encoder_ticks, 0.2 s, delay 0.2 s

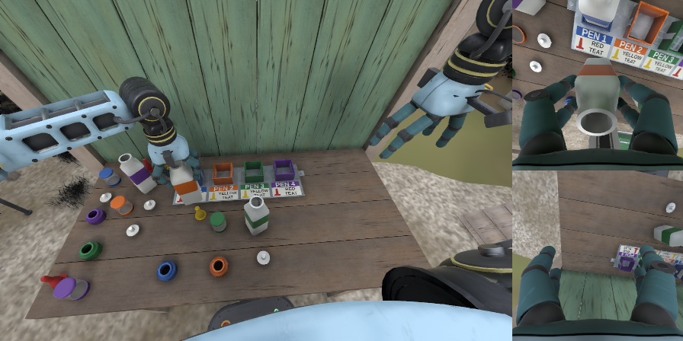R joints 24 123 -11 120 -56 88 109, 335 -391 339, 0 0 -100, 0 100 0, 112, tips 19 -66 131, 19 66 131, -19 66 131, -19 -66 131. L joints 96 33 -96 97 -85 87 -21, 476 102 195, -1 0 -100, 10 -100 0, 49, tips 19 32 131, 19 -33 131, -19 -33 131, -19 33 131. Torso joints 702. Base. Camera 126 -19 615, 60 -15 -79, -24 -97 0
2320,3445,1926,3413,1408,3055,3293,112,19,-66,131,19,66,131,-19,66,131,-19,-66,131,3143,2421,951,3147,1083,3035,1807,49,19,32,131,19,-33,131,-19,-33,131,-19,33,131,702,0,0,2048

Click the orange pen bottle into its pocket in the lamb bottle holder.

2322,3445,1924,3413,1409,3055,3292,112,19,-66,131,19,66,131,-19,66,131,-19,-66,131,3120,2118,973,2699,1088,3053,1517,35,19,11,125,19,2,119,-19,3,118,-19,-2,119,702,0,0,2048
